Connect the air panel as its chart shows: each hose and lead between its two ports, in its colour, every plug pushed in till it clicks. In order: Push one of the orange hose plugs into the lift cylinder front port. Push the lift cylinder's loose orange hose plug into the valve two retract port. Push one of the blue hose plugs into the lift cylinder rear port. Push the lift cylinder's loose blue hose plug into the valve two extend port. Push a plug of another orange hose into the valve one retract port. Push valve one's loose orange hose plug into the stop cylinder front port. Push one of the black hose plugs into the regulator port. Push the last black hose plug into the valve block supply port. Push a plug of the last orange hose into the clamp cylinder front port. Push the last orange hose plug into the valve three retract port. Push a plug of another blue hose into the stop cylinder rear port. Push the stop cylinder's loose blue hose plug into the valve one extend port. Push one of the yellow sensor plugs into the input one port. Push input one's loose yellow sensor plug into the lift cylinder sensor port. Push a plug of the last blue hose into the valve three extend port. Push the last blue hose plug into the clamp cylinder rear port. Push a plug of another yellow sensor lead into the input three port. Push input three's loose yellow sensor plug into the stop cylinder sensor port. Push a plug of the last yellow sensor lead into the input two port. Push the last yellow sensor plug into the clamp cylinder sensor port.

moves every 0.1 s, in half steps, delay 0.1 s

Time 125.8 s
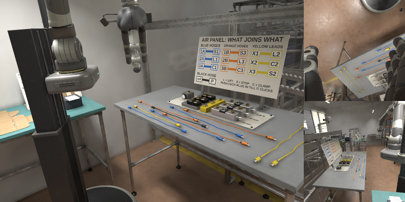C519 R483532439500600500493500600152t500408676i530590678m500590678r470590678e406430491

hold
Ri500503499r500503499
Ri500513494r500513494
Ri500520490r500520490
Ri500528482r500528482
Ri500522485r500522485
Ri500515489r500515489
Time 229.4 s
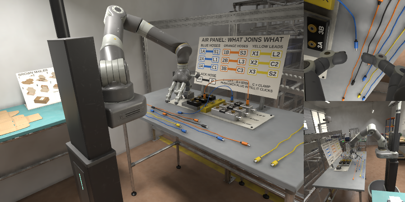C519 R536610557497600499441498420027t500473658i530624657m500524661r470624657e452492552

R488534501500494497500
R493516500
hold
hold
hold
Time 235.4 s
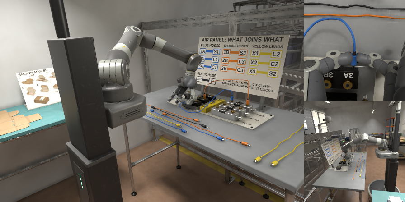C519 R540623572475595481439500579005t500485657i530608670m500513660r470595676e471517563

R513478510512500483500
R517476512514500482500
R519478516514500482500e462488499
R520480513513500480500
R517484512512500483500
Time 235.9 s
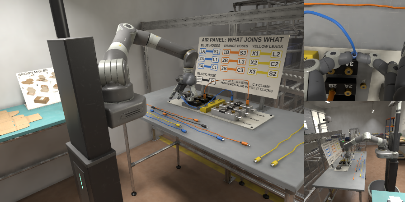C519 R544618574489599492439500579006t500484658i530608670m500513661r470595676e462512563

R516486511511500484500
R512490509509500488500
R505492506507500492500
R504478505504498495500
R505460504500492497500
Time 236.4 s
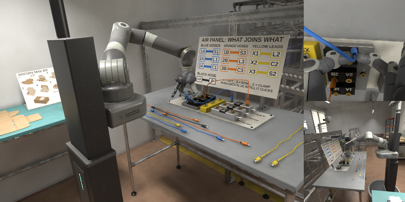C519 R546616576499600500439500579006t500484658i530608670m500513661r470595676e456510562

R506432505498476501500
R509412506495460504500
R513400508494448505500
R514400509492442506500e520466480
R517402512491440504500
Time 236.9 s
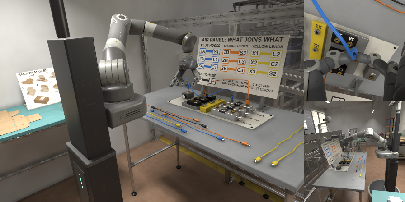C519 R549594578498600496416500554006t500484658i530608670m500513661r470595676e457501558

R521410514491438504500
R536430525490438503500
R552458536490438503500
R555498541491438502500
R550532537492438499500
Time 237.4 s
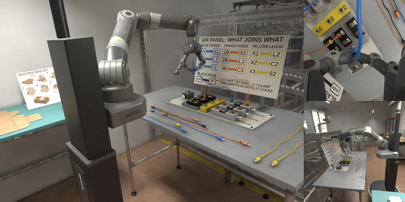C519 R559575585500599486400500497006t500484658i530608670m500513661r470595676e467497555

R535566527492440496500
R518590517492444496500
R509602508495456496500
R506600505498472497500e483558528
R504588502500486497500
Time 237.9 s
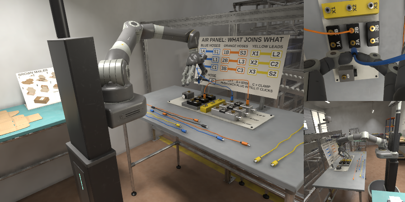C519 R566596590510598481414499450006t500484658i530608670m500513661r470595676e471510561

R501572502
R500546500t500519487m500469477
R500526500
R500512500
hold
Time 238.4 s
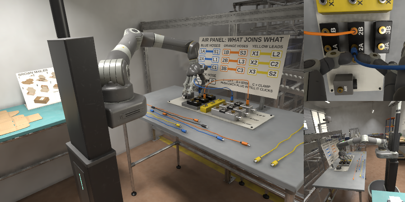C519 R567610591511598482416500446006t500484658i530608670m500513661r470595676e471520564

hold
hold
R500502500501500504500
R499506498502500509500
R500510497
R500512500502500503500
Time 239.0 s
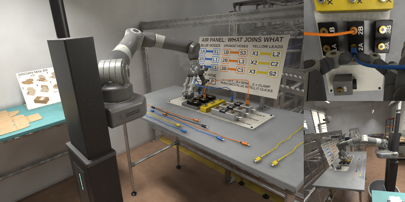C519 R566611591508598483416498446006t500484658i530608670m500513661r470595676e473520564

R498512501501500502500
R502510499
R500508500
hold
hold
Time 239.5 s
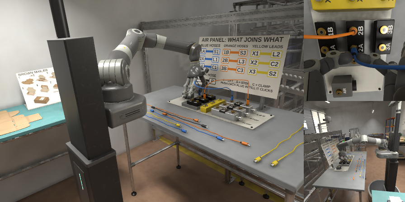C519 R566613590507598483416497446006t500484658i530608670m500513661r470595676e474520564

hold
R500512500
R500520500
R500524500
R500524500
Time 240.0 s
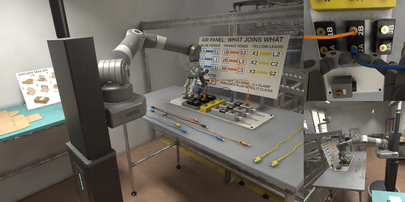C519 R566614590507598483416497446006t500484658i530608670m500513661r470595676e474521564

R500528500
R500528500
hold
hold
R500510500
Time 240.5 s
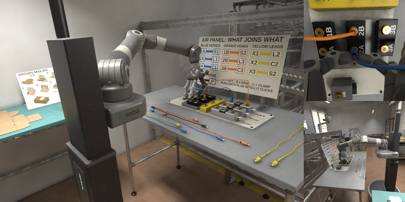C519 R566616590508598483416497446006t500484657i530608670m500514661r470595676e474522565

R500502500
R500500500
hold
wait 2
Rt500517489i500501499m500472480r500502499
Rt500508494i500506496m500485489r500514493
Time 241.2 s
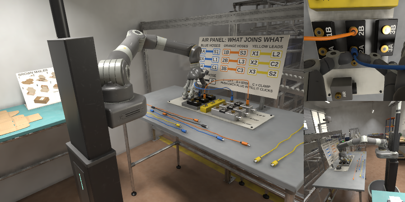C519 R566616590507598483416497446006t500484658i530608670m500513661r470595676e474522565

R500500500t500497499i500510493m500501497r500517491
Rt500493501i500509493m500507499r500521487
Rt500493501i500507494m500508500r500516489
Rt500494501i500505496m500507501r500513489
Rt500498500m500503501
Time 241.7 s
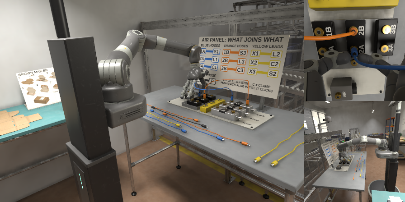C519 R566616591507598483416497446015t500480658i530615665m500518660r470617663e474522565

Ri500506495m500500501r500504496
Ri500505496m500499500
Ri500505496
hold
hold
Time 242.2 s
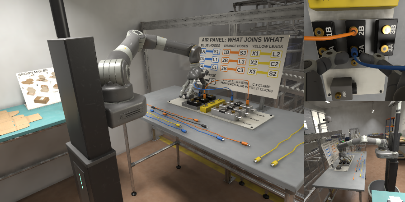C519 R566616590507598483416497446019t500477658i530622659m500520660r470625657e474522565

R495488504t500496500i500502498m500504500
R490474507
R480452507i500503497
R471436502
R461424491
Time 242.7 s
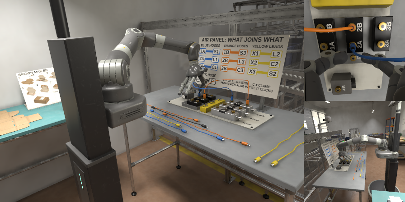C519 R564610592507598483416497446026t500474658i530622659m500524660r470625657e472518564

R451420481
R449418478
R451418481500500503500
R458418491
R461424504502502503500
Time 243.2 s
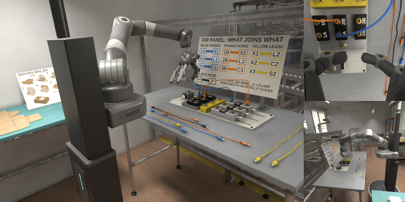C519 R551588588507598484416497446027t500474658i530622659m500524660r470625657e458502558

R449442518502502503500
R435464526501502504500e462480486
R422486536501502504500e456490491
R414506539504502505500e451494491
R413522537504502505500e451500491
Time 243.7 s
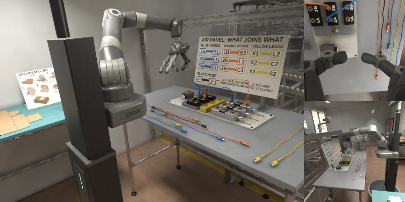C519 R535575593505599487415497447027t500474658i530622659m500524660r470625657e448494553

R416534538504502505500
R420546537
R421552534502500503500
R421554534505502504500
R422552533505502504500
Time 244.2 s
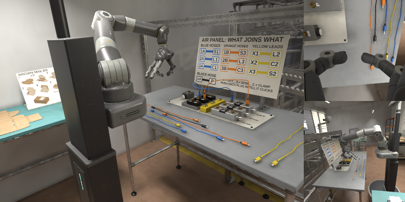C519 R512585604501599489414496448027t500474658i530622659m500524660r470625657e435496552

R422554533505500504500
R421554534505500504500
R420554537504502505500
R422552536502502503500
R423556535504502502500e462532503
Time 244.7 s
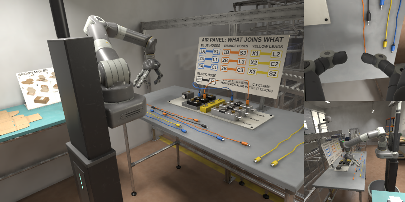C519 R490600614498600494414495450027t500474658i530622659m500524660r470625657e425501552

R424556532505502504500e464532502
R433556527505500504500
R446552525504500502500
R462540516
R477526510
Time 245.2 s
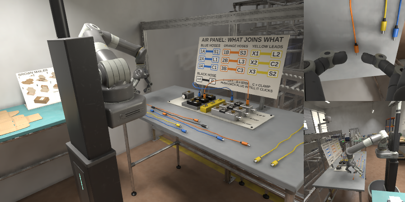C519 R471616623496600497413495451027t500474658i530622659m500524660r470625657e416510553

R490512503501500502500
hold
hold
hold
hold
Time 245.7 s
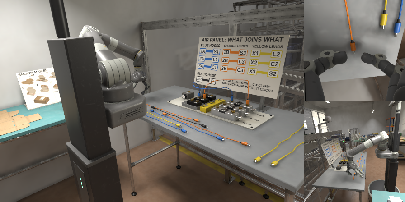C519 R468619624496600497413495451027t500474658i530622659m500524660r470625657e415512554

R502518499498486504500t500499500m500502500
R502538499498474507500
R503552500496478505500m500501500
R502556499498484504500t500499500
R502544499500492503500
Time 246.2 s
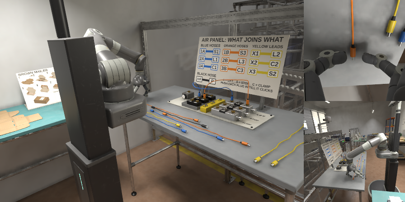C519 R468628624493600494422490439029t500473658i530622659m500526660r470625657e418516557

R500528500
R502512499500500500500
hold
Rt500499501
Rt500503501i500502498m500495500
Rt500504501
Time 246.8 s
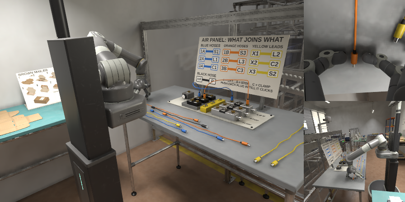C519 R468633624492599494423490437029t500473657i530622659m500525660r470625657e420519559

Rm500495500
Rt500504501i500503497m500495500
R499502498m500495500
Rt500503500m500495500
Rt500504500m500495500
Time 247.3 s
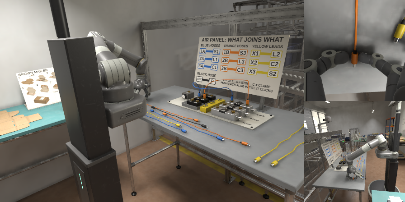C519 R468633624492599494423490437017t500477658i530621660m500518660r470625657e420519559

Rt500504500m500495500
Rt500504500m500499500
Rt500504500m500501500
Rt500504500
Rt500504500
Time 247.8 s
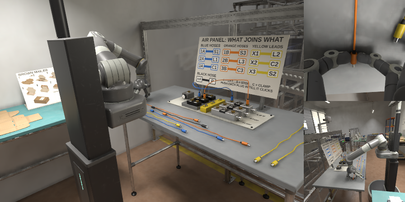C519 R468633624492599494423490437010t500482658i530621660m500515660r470625657e420519559

Rt500502498i500503497m500493496r500499501
Rt500508494i500500499m500481489r500496504
Rt500514490i500496503m500472481r500493506
Rt500516489i500494505m500473481r500492506
Rt500517490i500492506m500473482r500492506
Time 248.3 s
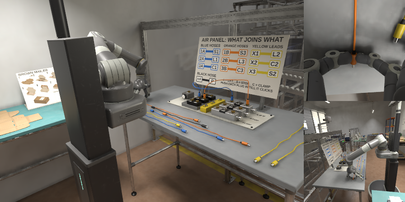C519 R468633624492599493423489437005t500484657i530618663m500512659r470620661e420520559

Ri500492506r500492506
Ri500492506r500492505
Rr500492505
Rr500492505
Ri500493505m500472481r500492505
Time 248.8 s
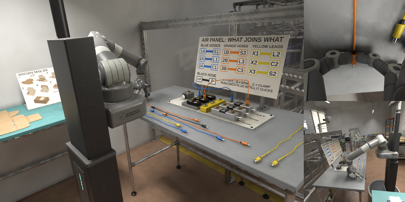C519 R468633624491599492423488437005t500484657i530615665m500512659r470608669e421520559

Ri500493505r500492505
Rr500491504
hold
R500500500r500495502
R502484499502502499500
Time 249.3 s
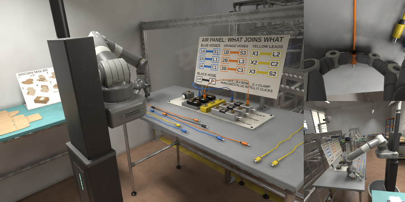C519 R468633624491599492423488437004t500484657i530615665m500512660r470596675e421520559

R503462498500506497500
R513434490499516496500
R523416480496528495500e494456479
R542420469494540492500
R553436461491546492500
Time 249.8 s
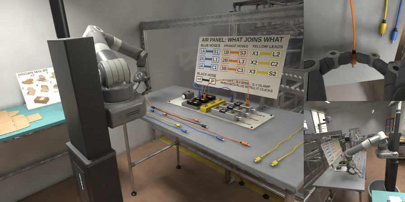C519 R472618620492599492413489451004t500484657i530609670m500512660r470595676e420512556

R566462451490548493500
R579486441490550493500
R585500437489550496500
R585502437489550496500
R587502435488550497500e544508519
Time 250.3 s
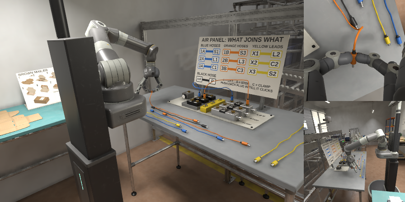C519 R492611605493599486400493497004t500484657i530608670m500512660r470595676e425506555

R587504435486548498500e551512522
R586504438487548500500e560510520
R587504435487548500500
R588502434487550500500
R587504435488550501500
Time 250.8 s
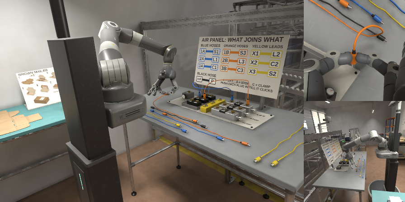C519 R516612587486597479410496544004t500484657i530608670m500512660r470595676e441508560

R585504437490548503500
R582508439490546503500
R567520453492538503500
R550532470494526502500
R532542489e537538510
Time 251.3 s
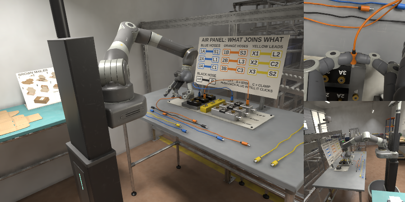C519 R536615571474594479437500577004t500484657i530608670m500512660r470595676e465511562

R517546502500502500500e521538512
R509534508e513526508
R508518507
R505504504502500496500t500518489m500471480
R505494504505500494500
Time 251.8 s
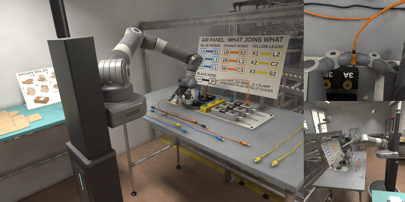C519 R541624572473594479439500579004t500484657i530608670m500512660r470595676e472519564

R506488505507500490500
R509482508510500487500
R513478510512500483500
R517476512514500482500
R519478516514500482500t500519487m500470477
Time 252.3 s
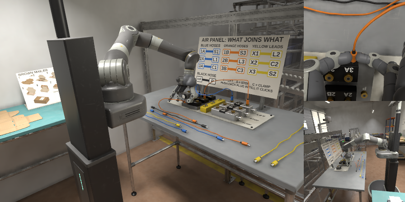C519 R542620573483598487439500579005t500484659i530608670m500512662r470595676e465515564

R520482513514500482500t500521486m500468476
R517486512514500482500
R516488511511500484500
R510490510509500488500
R508490507507500492500
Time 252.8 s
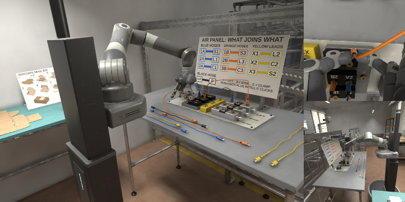C519 R546617576497600498439500579005t500484659i530608670m500512662r470595676e457512563

R505480504504498495500
R504466502500492497500
R506442505500478500500e497478490
R510426503497464502500
R512422503495450504500
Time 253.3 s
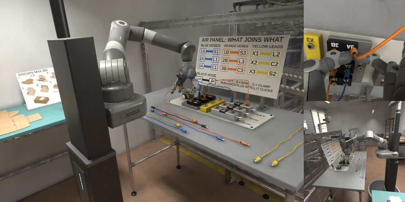C519 R547607577500600499430500571005t500484659i530608670m500512662r470595676e455508561

R515422506495442504500
R515424506495440504500
R516426505495440504500
R518426507496440501500
R520430507496440501500e514482489
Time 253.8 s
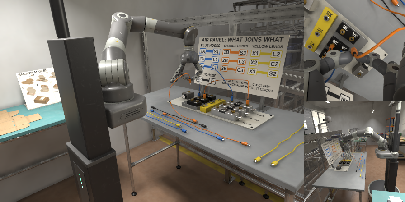C519 R551586578499600494403500523005t500484659i530608670m500512662r470595676e459499556

R531444512493440500500
R544464519494440499500
R558484524494442499500
R569496526494442499500
R572502526496440498500
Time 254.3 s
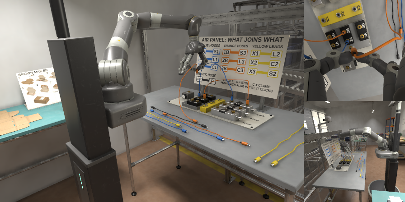C519 R563574583504599489406500466005t500484659i530608670m500512662r470595676e467498555

R572502526498440497500
R566506525498440494500
R561514525498440494500
R543534518498440494500
R526554511501440494500
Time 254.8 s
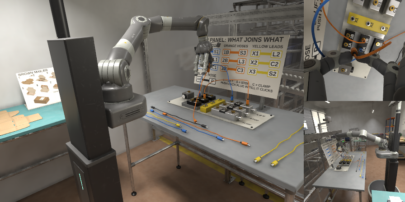C519 R582577590512599489441499419005t500484659i530608670m500512662r470595676e483505555

R512568506501442494500
R507576502500448493500
R506586501501462494500e481536522
R504588502502476496500e490540520
R504578502500490497500e496538515
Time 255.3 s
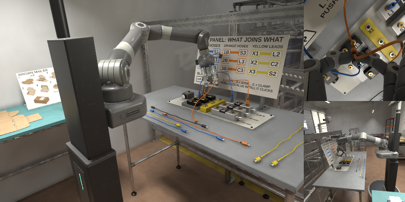C519 R586598591519598497484500401005t500484659i530608670m500512662r470595676e481513560

R503562500e501532512
R502542499e500522507
R499524498e498512504
R499510498e497506502
hold
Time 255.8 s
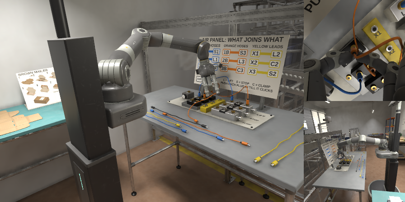C519 R586610591520598497487500401005t500484659i530608670m500512662r470595676e481520562

R500500500
hold
hold
hold
hold
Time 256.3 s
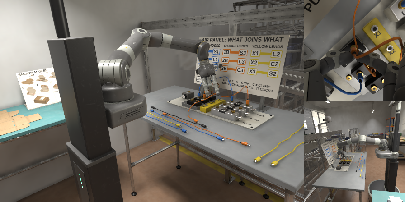C519 R586610591520598497487500401005t500484659i530608670m500512662r470595676e481521562

hold
hold
R500502500495500496500
R497506500491500492500
R497508502
